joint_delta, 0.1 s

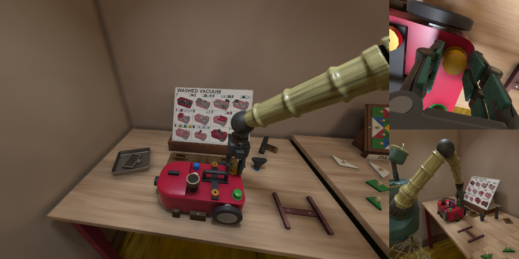R joints 141 13 40 115 -47 -49 51, 616 6 151, 1 -1 -100, 21 -98 1, 39. Torso joints 590. Base. Camera 135 29 625, 81 28 -52, 33 -94 0

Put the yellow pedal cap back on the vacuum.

R507503504497507491494500 B500500500
